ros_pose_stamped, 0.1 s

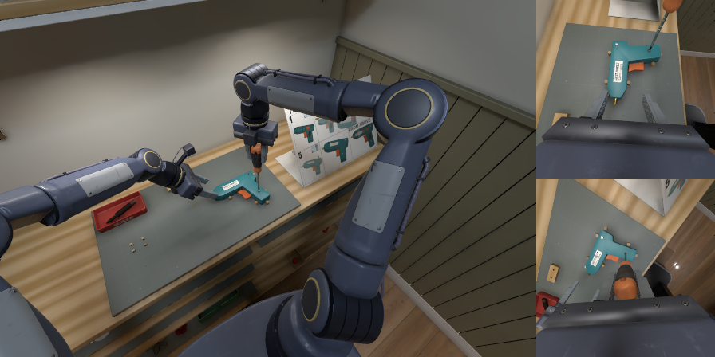R 484 -258 1014, 0 0 -100, -78 -63 0, 33. L 533 -105 908, 4 -60 -80, -100 -6 0, 62. Base. Camera 41 -40 1488, 56 -33 -76, -50 -87 0
right_pose: {position: {x: 0.4835, y: -0.2584, z: 1.0136}, orientation: {x: 0.902, y: -0.431, z: 0.000, w: 0.000}}
right_gripper: {position: 0.0328}
left_pose: {position: {x: 0.5330, y: -0.1054, z: 0.9076}, orientation: {x: 0.691, y: -0.650, z: 0.230, w: 0.217}}
left_gripper: {position: 0.0618}
base: {forward: 0.0000, left: 0.0000, turn_left: 0.000}

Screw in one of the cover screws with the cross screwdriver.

right_pose: {position: {x: 0.4838, y: -0.2587, z: 1.0137}, orientation: {x: 0.983, y: -0.182, z: -0.001, w: 0.000}}
right_gripper: {position: 0.0003}
left_pose: {position: {x: 0.5332, y: -0.1055, z: 0.9075}, orientation: {x: 0.691, y: -0.650, z: 0.231, w: 0.217}}
base: {forward: 0.0000, left: -0.0001, turn_left: 0.000}
